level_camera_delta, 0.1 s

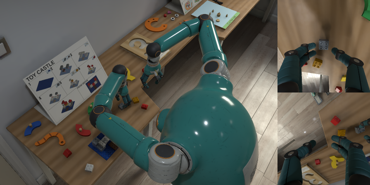R 77 1065 946, 0 100 -1, -93 0 -36, 41, tips 0 -30 145, 12 28 147, -12 28 147. L -86 1144 882, 0 100 0, -70 0 71, 41, tips 0 30 145, 12 -29 147, -12 -28 147. Base. Camera 1195, 0 77 64, 100 -1 0

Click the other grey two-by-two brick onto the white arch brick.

Rt500499500i500500500m500500500 L500505499500500500501t500500500i500500500m500500500 B500500500
